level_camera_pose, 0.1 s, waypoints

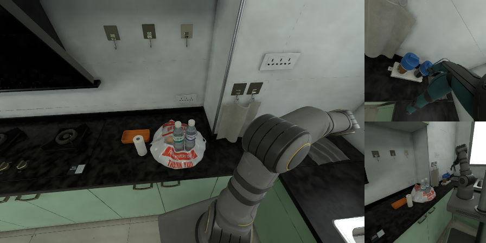R 483 471 387, -1 100 -1, 45 1 89, 81, tips 13 -10 103, 18 89 104, 3 90 105. Base. Head -16 44. Camera 728, 0 69 72, 100 0 0
R621618347499600499545501589081t500500500i500500500m500500500 B500500500 E500500

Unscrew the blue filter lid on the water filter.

R623623369500600500559500580081 E496500
